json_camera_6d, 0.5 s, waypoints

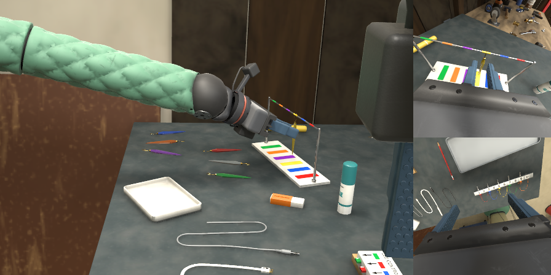R 99 71 212, -3 94 35, -7 35 -94, 110. L 173 -16 1107, 85 31 44, 33 35 -88, 23. Camera 457, 2 -94 -35
{"right": {"position": [0.099, 0.071, 0.212], "rotation": [0.997, 0.048, -0.052, -0.066, 0.348, -0.935], "gripper": 0.110}, "left": {"position": [0.173, -0.016, 1.107], "rotation": [0.421, -0.887, -0.192, 0.328, 0.346, -0.879], "gripper": 0.023}}

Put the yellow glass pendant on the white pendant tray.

{"right": {"position": [0.098, 0.070, 0.212], "rotation": [0.997, 0.047, -0.054, -0.067, 0.349, -0.935], "gripper": 0.110}, "left": {"position": [0.182, -0.018, 1.109], "rotation": [0.421, -0.887, -0.190, 0.327, 0.344, -0.880], "gripper": 0.020}}
